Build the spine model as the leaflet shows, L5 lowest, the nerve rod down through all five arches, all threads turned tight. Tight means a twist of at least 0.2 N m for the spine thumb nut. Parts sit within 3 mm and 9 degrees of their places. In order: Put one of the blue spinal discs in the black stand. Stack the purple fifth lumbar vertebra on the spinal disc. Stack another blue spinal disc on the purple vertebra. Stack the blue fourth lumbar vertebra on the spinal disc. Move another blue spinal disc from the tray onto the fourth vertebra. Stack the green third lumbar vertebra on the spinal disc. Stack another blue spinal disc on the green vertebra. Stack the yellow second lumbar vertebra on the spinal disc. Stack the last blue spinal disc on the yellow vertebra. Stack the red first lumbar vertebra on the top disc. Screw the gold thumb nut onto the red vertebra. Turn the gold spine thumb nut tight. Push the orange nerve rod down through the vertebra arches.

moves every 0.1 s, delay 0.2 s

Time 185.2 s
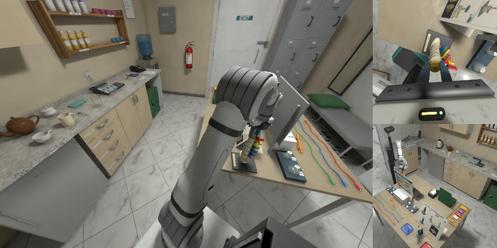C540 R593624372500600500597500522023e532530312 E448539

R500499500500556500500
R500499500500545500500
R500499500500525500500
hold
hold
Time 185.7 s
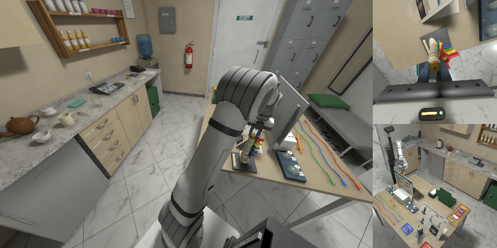C540 R593624372500600500587500450023e532530312 E448539

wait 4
R500498500
hold
hold
R500498500500501500513
hold
hold
hold
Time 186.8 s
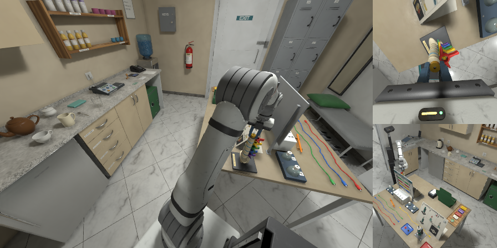C540 R594624372500600500585500448027e532530312 E448539

hold
hold
R499500500500488500500
R500500500500467500500
R500500500500451500500
R500500500500445500500
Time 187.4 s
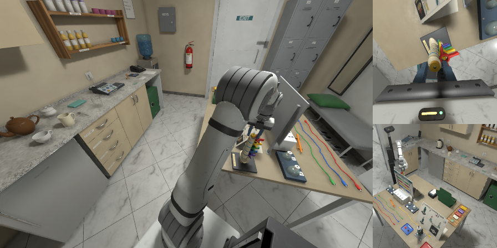C540 R593623372500600500590500457036e532530312 E448539

R500500500500456500500
R500500500500476500500
R500500500500493500464
hold
hold
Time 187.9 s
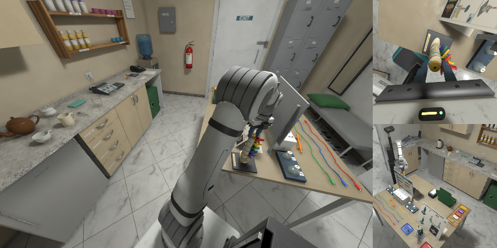C540 R594623372500600500597500523036e532530312 E448539

hold
hold
hold
R500500500500512500500
R500500500500533500500
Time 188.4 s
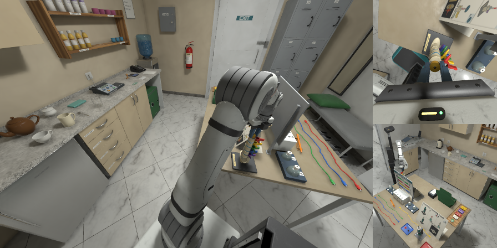C540 R593623372500600500597500523023e532530312 E448539

R500500500500550500500
R500500500500557500500
R500500500500546500500
R500500500500525500500
hold
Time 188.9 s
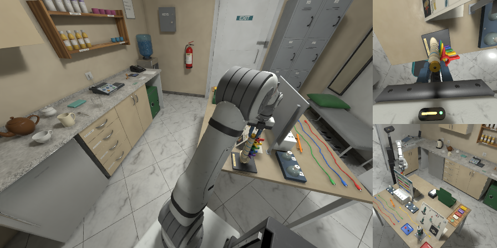C540 R593623372500600500594500467026e532530312 E448539

hold
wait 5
R500501500500501500515
hold
hold
hold
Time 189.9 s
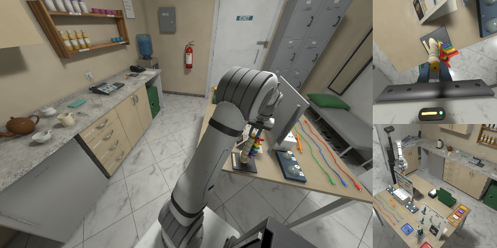C540 R594624372500600499585500447028e532530312 E448539

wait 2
R500495500
R499488500
R499477500500500499492
R500467500
R500458500
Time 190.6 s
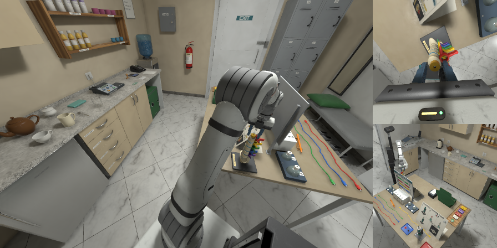C540 R594623372500600500585500447038e531530312 E448539

R500452500
R500448500
R500447500
R500447500
R500447500
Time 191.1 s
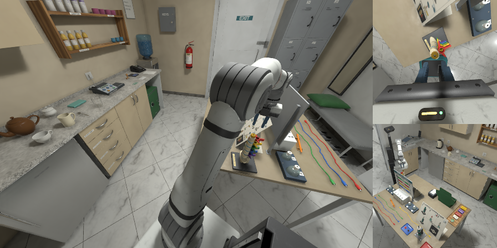C540 R593601372501600500585499447030e528527308 E448539

R500447501
R500448501
R500451501
R500456500
R500465500
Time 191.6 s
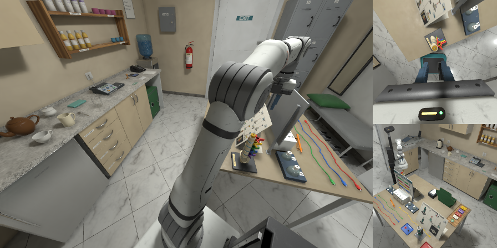C540 R593574372501600500585499447030e527527308 E448539

R500476500
R500487500
hold
R500499500
hold
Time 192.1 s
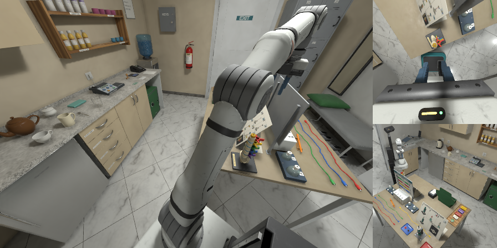C540 R593558372501600500585499447030e530529311 E448539

hold
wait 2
B499500506
B498500516
B497500531
R499500501 B496500547
